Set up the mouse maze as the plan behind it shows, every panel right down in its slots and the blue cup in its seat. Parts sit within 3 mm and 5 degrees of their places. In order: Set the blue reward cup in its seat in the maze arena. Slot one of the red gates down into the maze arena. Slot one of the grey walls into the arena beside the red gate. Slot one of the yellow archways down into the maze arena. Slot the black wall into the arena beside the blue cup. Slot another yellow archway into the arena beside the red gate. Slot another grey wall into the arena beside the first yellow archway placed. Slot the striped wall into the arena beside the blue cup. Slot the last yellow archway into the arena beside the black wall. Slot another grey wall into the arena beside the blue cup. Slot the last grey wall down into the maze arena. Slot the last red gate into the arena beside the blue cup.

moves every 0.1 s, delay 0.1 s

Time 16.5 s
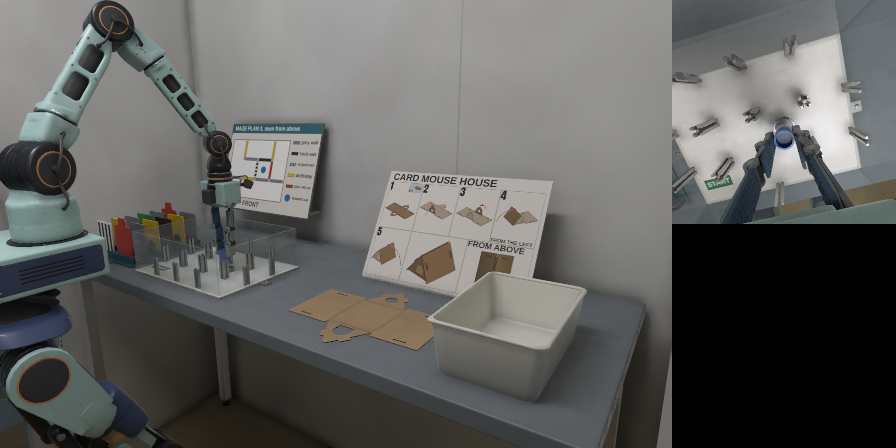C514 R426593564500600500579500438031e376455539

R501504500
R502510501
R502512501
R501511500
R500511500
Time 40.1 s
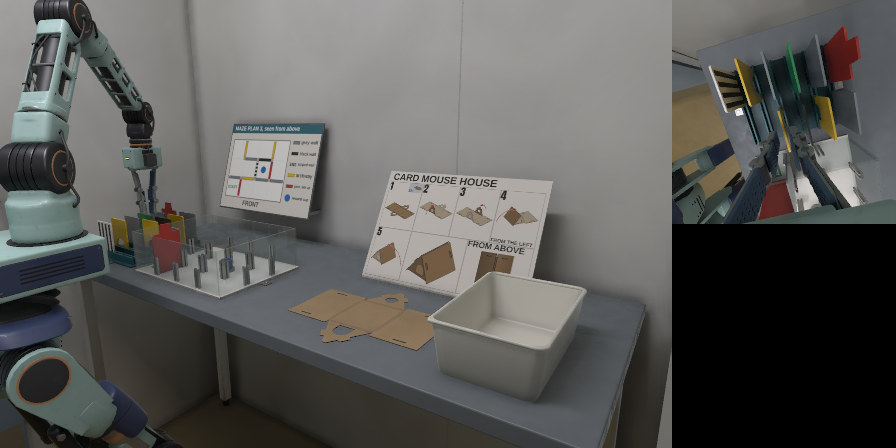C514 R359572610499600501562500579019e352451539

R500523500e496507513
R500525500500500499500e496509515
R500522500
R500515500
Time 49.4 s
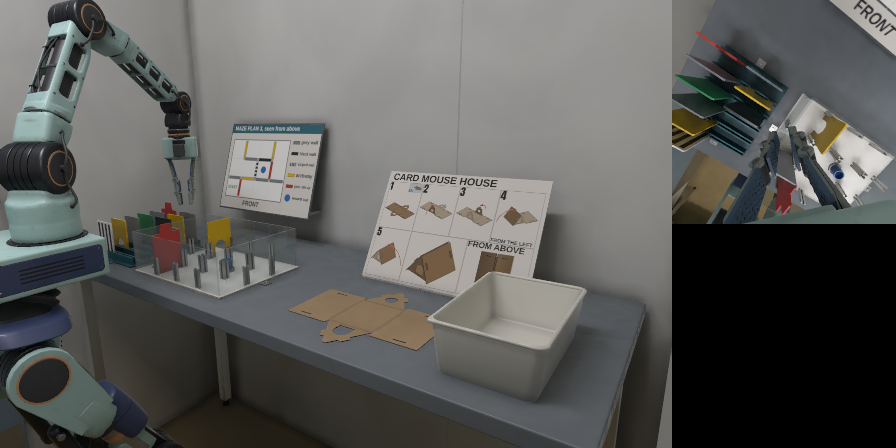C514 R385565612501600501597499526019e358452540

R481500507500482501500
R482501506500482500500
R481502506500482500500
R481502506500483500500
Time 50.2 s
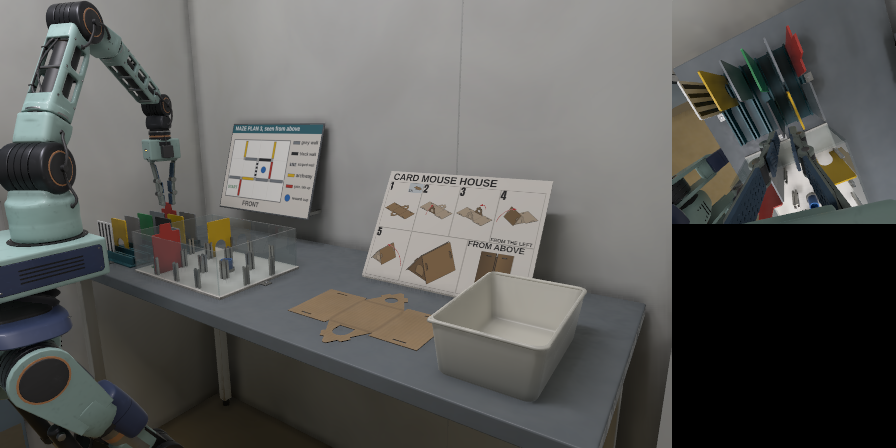C514 R368568618500600501567500575019e357453543

R491513503500493500500e495505508
R495509502
R499503500500499500500
R500500499
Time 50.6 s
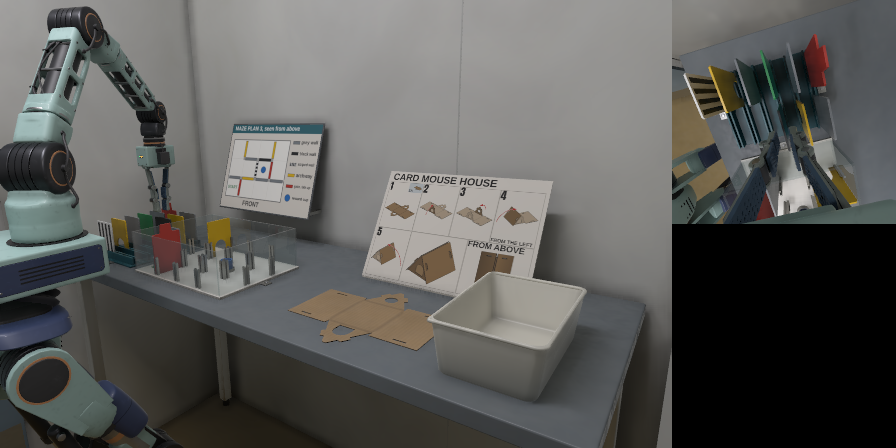C514 R365572619500600500562500579019e355455545

hold
R500501500
R500507500
R501515500
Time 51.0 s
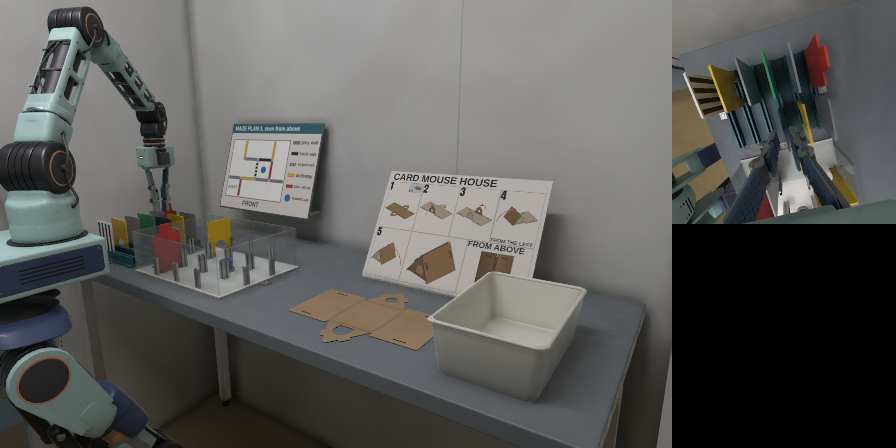C514 R365573618500600500562500579019e355455546

R501522500
R500526500
R500522500
R500516500
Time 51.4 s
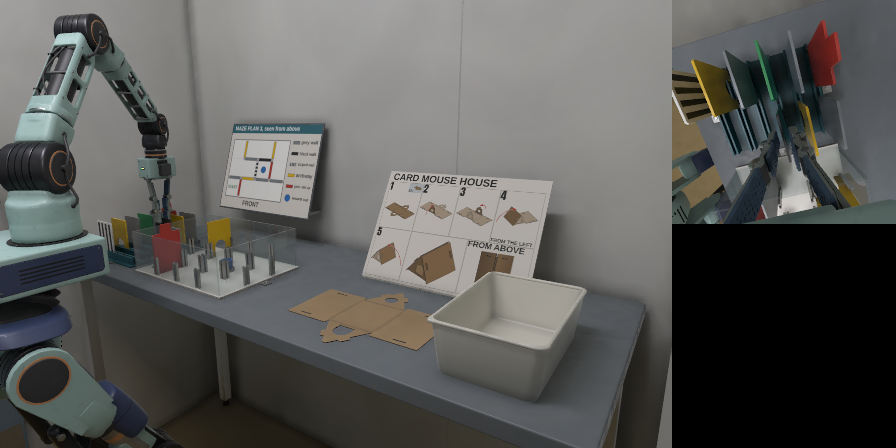C514 R366583619500600500562500579019e356459550

R500508500
hold
hold
R500499500500500500481
hold
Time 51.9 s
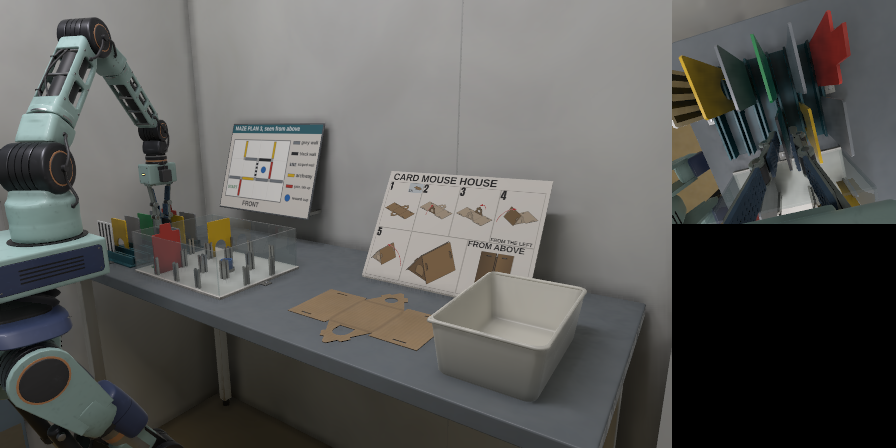C514 R366585619500600500562500579019e356459551

R500500500
hold
hold
hold
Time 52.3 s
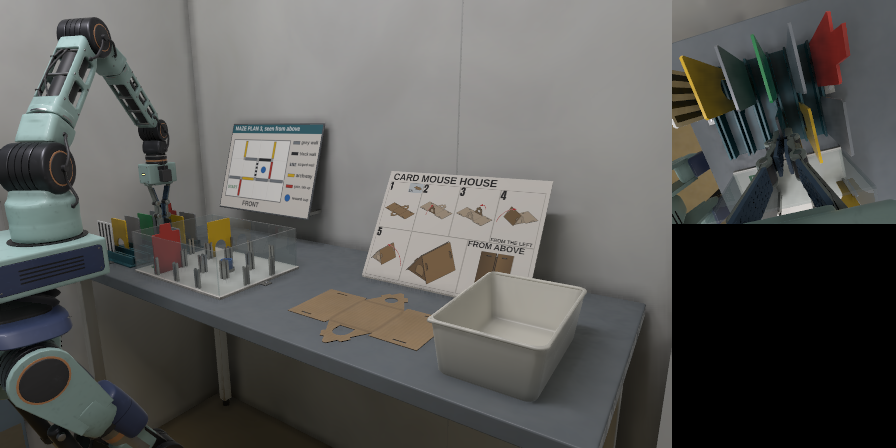C514 R366585619500600500562500579003e356459551

hold
hold
R500491500
R500479500
R500465500
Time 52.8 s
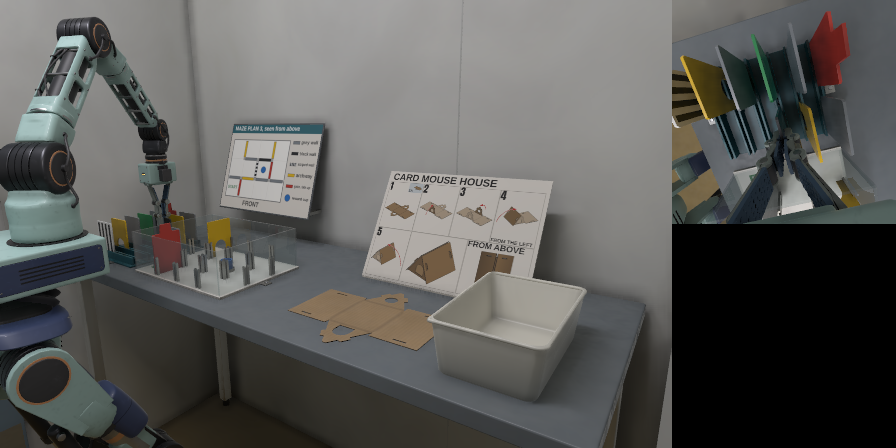C514 R366582619500600500562500579003e356458549

R500456500
R500451500
R501449500
R505450497
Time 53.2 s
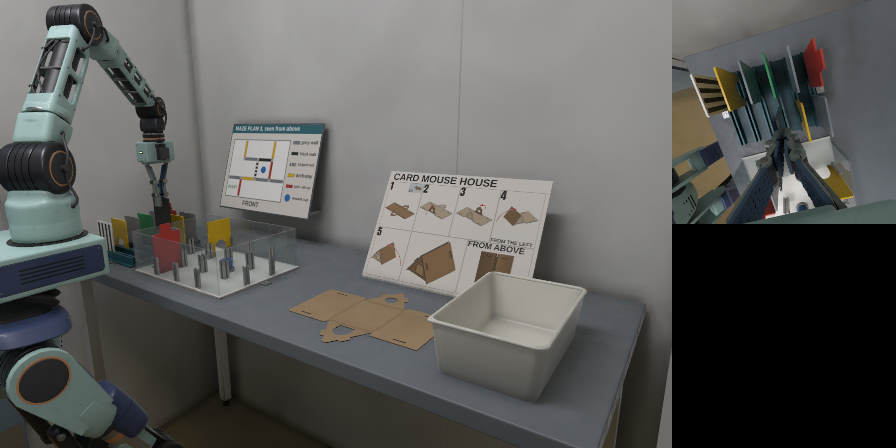C514 R366563618500600501562500579003e355451540

R511454492
R524467484
R536483476
R542493471
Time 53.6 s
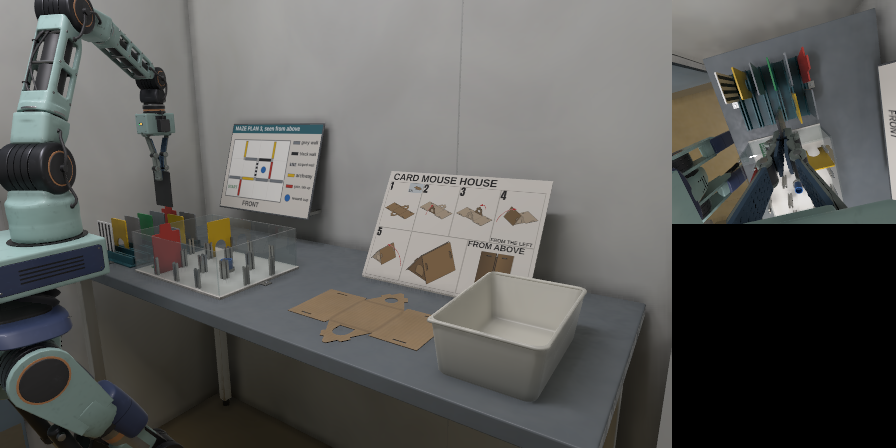C514 R373546614500600501561500579003e357447531

R543498469
R543500470
R543500471
R543500471
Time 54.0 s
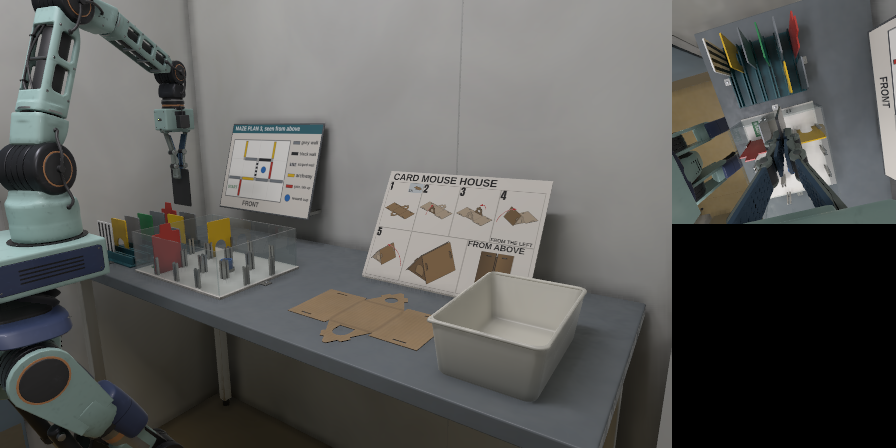C514 R392545601499600501561500579003e361445524

R542500470
R543500470
R543500470
R543501471
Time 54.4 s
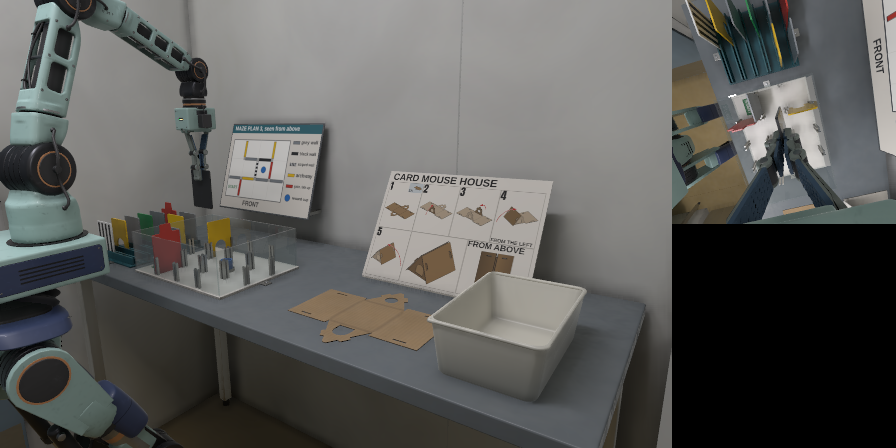C514 R411545588499600501561500579003e365444520

R542502471e508501500
R539508472
R534515476
R523518484
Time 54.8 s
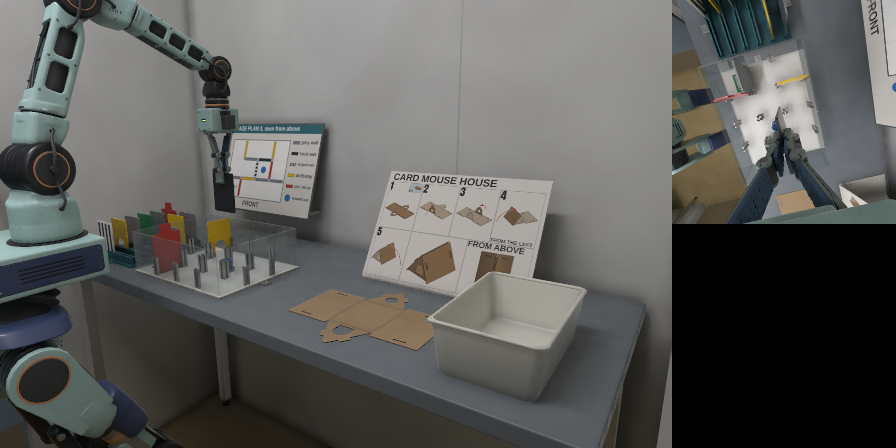C514 R429547576499600501562500579003e370445521

R510517493
R502510498
hold
hold
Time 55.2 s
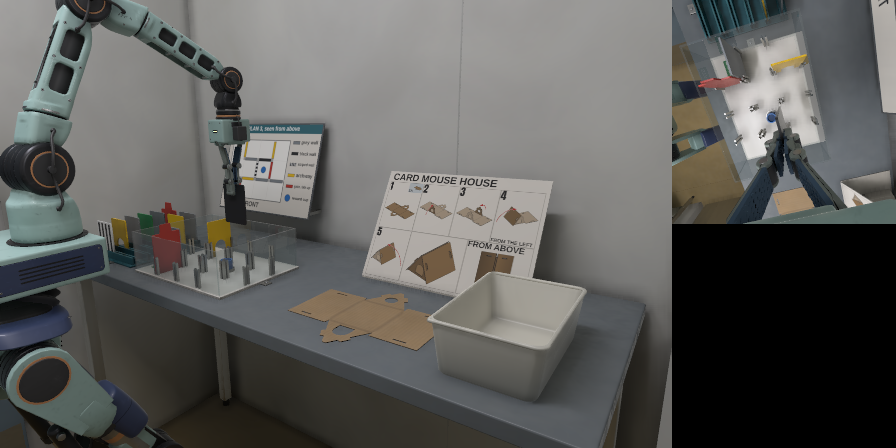C514 R433553573500600500562500579003e372446522

R500500500
hold
R500502500
R501505501
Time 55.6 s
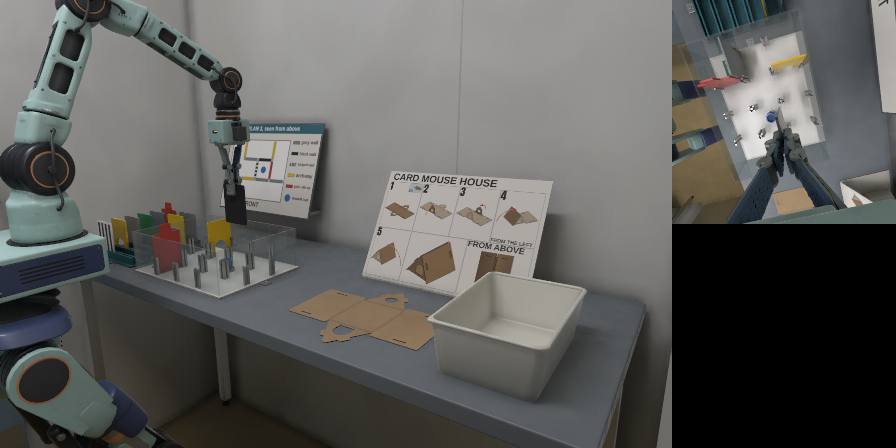C514 R433553573500600500562500579003e372446522

R501513501
R501522500
R500529500
R500533500
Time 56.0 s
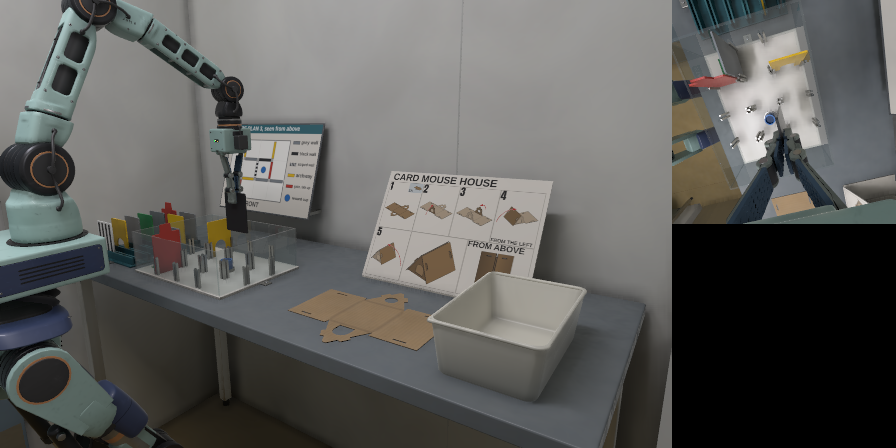C514 R433564573500600500562500579003e375448526

R500530500
R500522500501500500500
R500517500
R500517500
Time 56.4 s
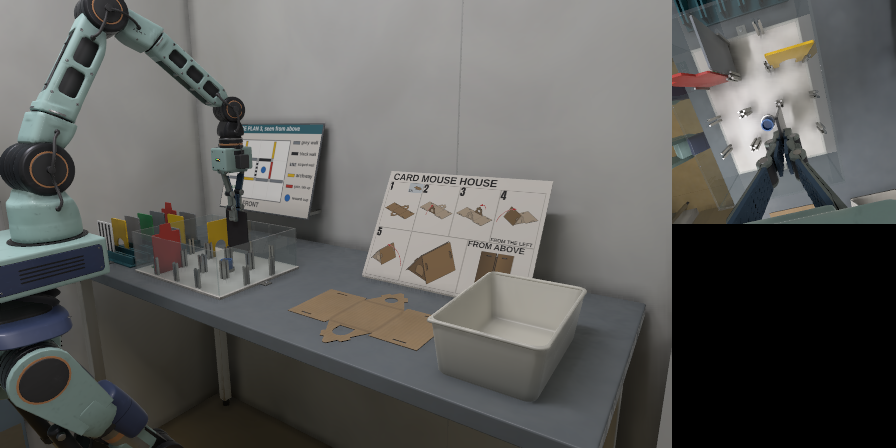C514 R433573573500600501562500579003e378451529

R500520500
R500524500
R500522500
R500516500
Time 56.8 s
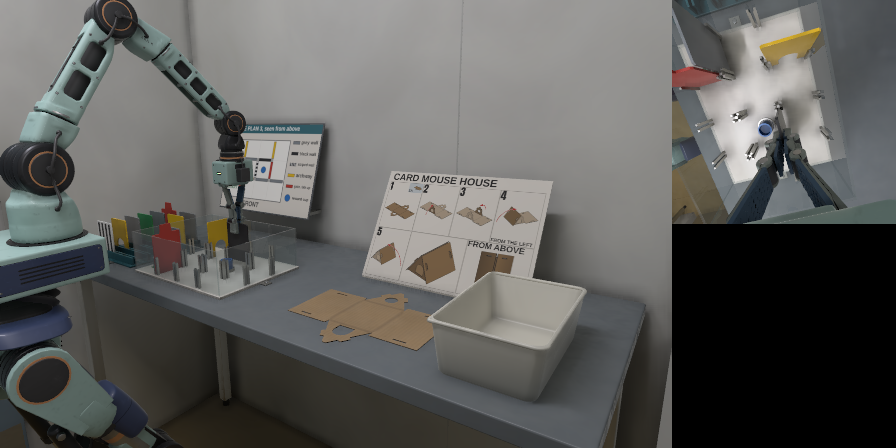C514 R433583573499600501562500579003e382454533

R500508500
hold
hold
R500502499500500501513
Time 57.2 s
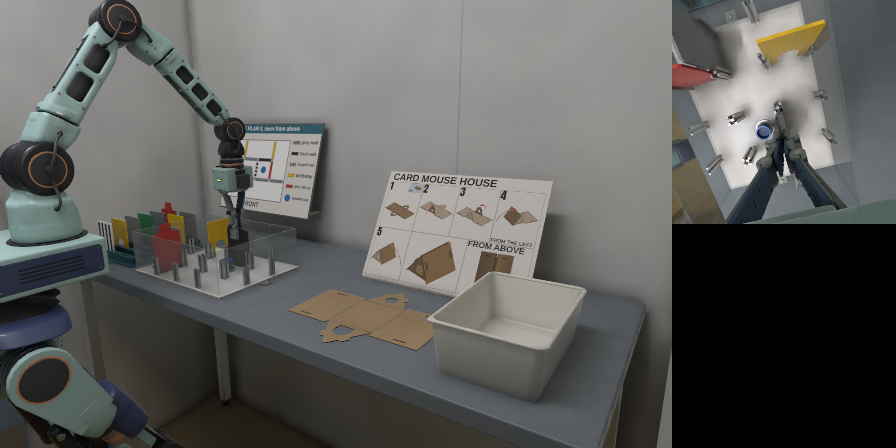C514 R433584573500600501562500579004e383455534

hold
R500500500500500500500
hold
hold
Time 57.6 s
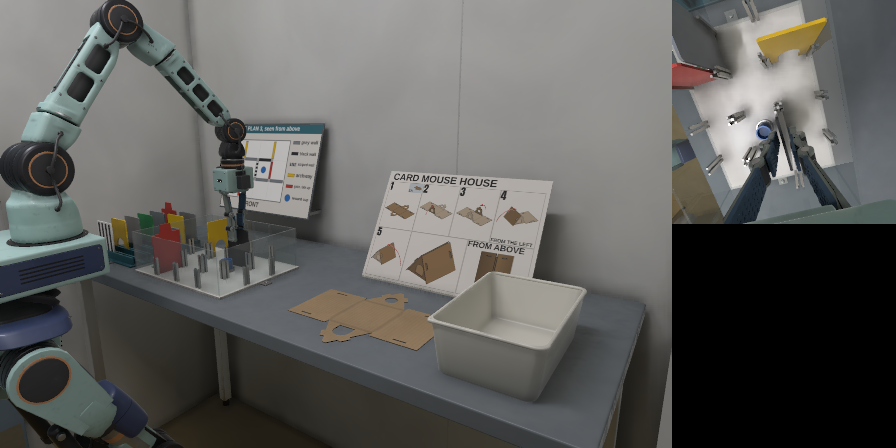C514 R433585573500600500562500579019e383455534

hold
R500490500
R500478501
R497466503e483489490
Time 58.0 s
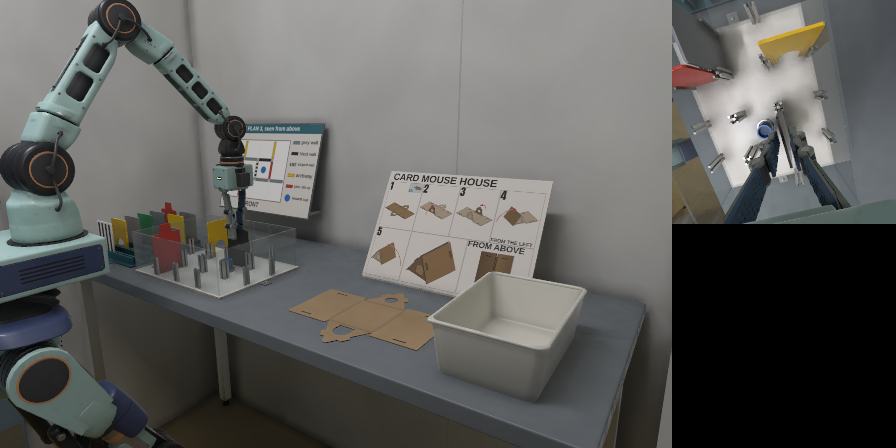C514 R433578573500600501562500579019e381453532

R491460508
R479466519
R470479528
R463490534
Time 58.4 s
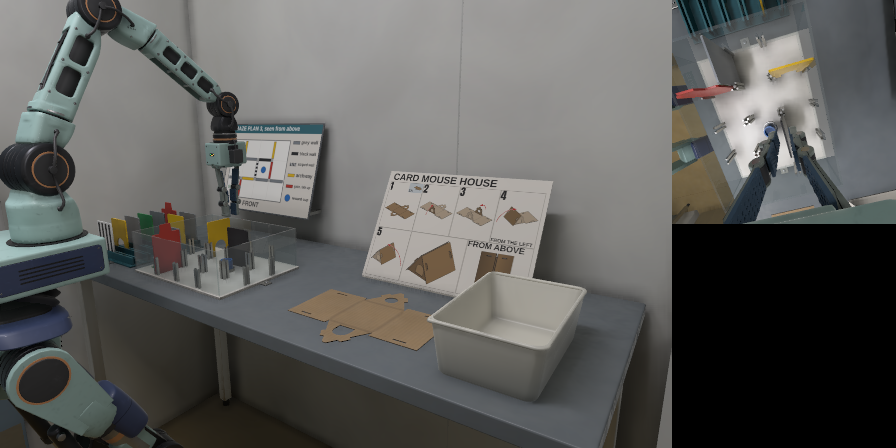C514 R423566582500600501562500579019e373449529

R461496536
R462500535
R462501535
R462500535
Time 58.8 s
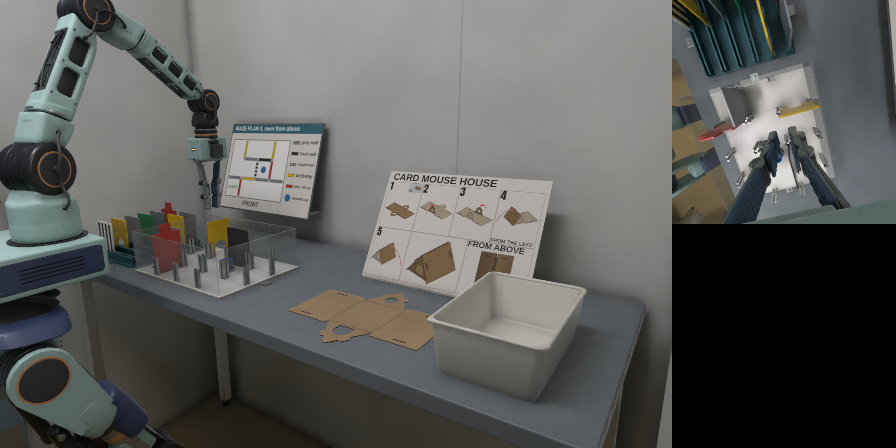C514 R408565595500600500562500579019e367449533

R461500536
R463501534
R462500535
R462501535
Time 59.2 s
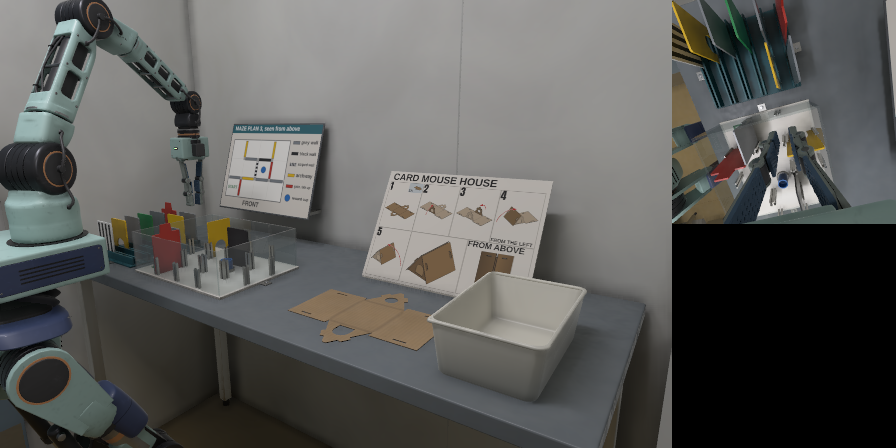C514 R392565610500600500562500579019e363452540

R461502536e485510520
R463506534
R467510530
R479514520
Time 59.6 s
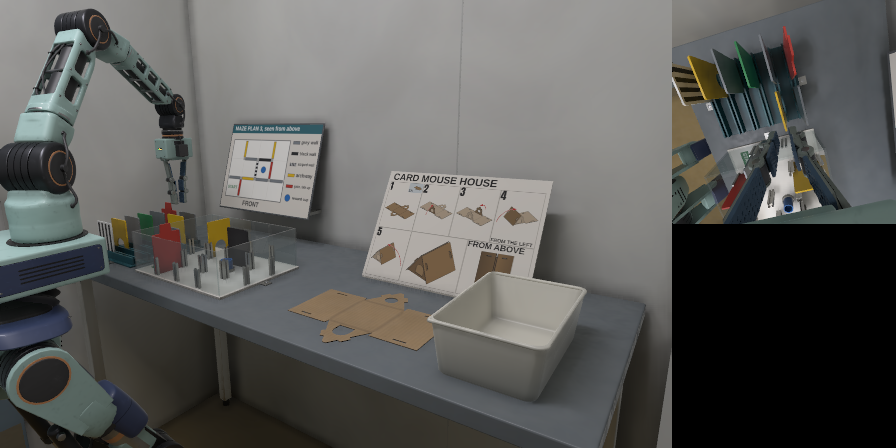C514 R376568625499600500562500579019e357458549

R489515510
R496509503
hold
R500500500
